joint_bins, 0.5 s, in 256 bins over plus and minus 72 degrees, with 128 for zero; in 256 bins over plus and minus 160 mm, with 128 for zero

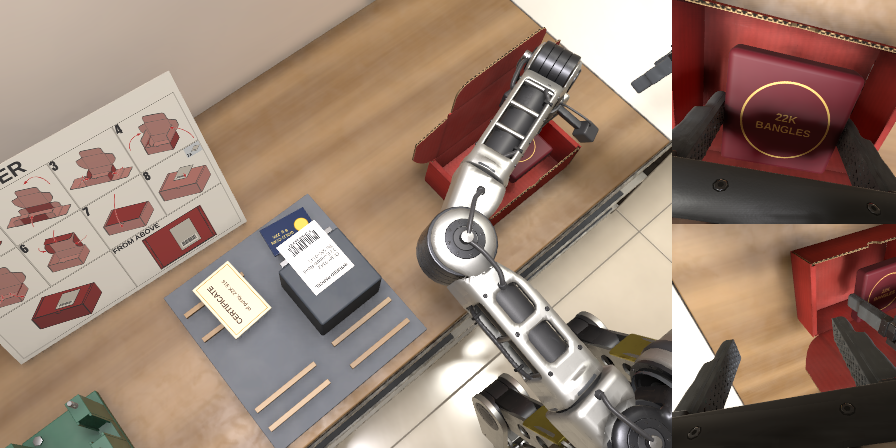R joints 79 64 -48 116 102 -96 49, 402 -224 201, 23 35 -91, -14 93 33, 79. L joints 98 8 -90 78 97 -93 73, 461 -18 104, 0 0 -100, -5 100 0, 89. Torso joints 377. Camera 201 541 1059, 31 -23 -92, -59 -81 1

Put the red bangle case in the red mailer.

128 128 128 128 128 128 128 184 118 128 119 129 120 140 129 185 128
